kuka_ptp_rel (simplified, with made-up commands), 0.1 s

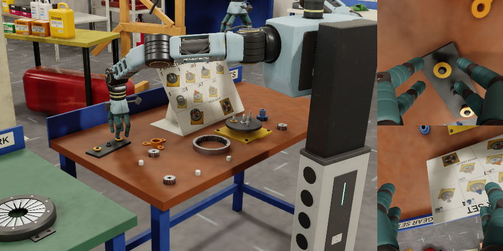R joints 114 12 -103 56 -67 97 133, 564 -79 363, 0 0 -100, 0 100 0, 112, tips 19 -66 131, 19 66 131, -19 66 131, -19 -66 131. L joints 87 61 -119 63 104 -61 -6, 498 499 49, 0 0 -100, -100 8 0, 41, tips 19 28 131, 19 -28 131, -19 -28 131, -19 28 131. Torso joints 742. Base. Camera -1037 1114 723, 80 -48 -37, -51 -86 1

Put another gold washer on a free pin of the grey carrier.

L: PTP_REL {A1 -1.16, A2 -0.40, A3 0.17, A4 -1.29, A5 0.60, A6 0.69, A7 -0.99}
L: GRIP(34.2)
L: SET_thumb({thumb_x 0.0, thumb_y -3.7, thumb_z 0.0})
L: SET_index({index_x 0.0, index_y 4.9, index_z 0.0})
L: SET_middle({middle_x 0.0, middle_y 4.2, middle_z 0.1})
L: SET_ring({ring_x 0.0, ring_y -5.3, ring_z 0.1})
